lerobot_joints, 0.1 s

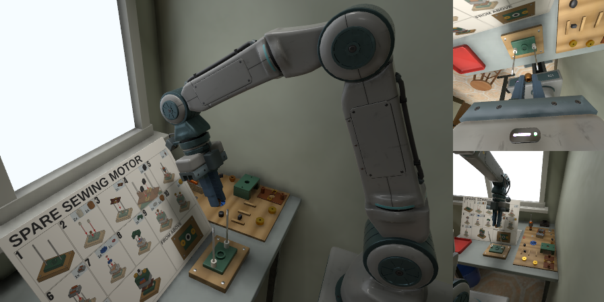R joints -2 17 -3 106 4 82 8, 429 16 193, -41 7 -91, -16 -99 0, 14. Torso joints 446. Base. Camera 173 511 626, 37 -79 -48, -90 -43 1
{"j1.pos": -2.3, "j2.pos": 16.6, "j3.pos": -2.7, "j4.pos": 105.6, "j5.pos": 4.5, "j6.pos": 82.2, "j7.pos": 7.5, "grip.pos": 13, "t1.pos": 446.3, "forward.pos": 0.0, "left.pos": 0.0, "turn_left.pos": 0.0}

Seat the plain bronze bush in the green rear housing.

{"j1.pos": -3.9, "j2.pos": 18.8, "j3.pos": -1.0, "j4.pos": 111.4, "j5.pos": 2.3, "j6.pos": 74.8, "j7.pos": 3.8, "grip.pos": 0, "t1.pos": 446.2, "forward.pos": 0.0, "left.pos": 0.0, "turn_left.pos": 0.0}
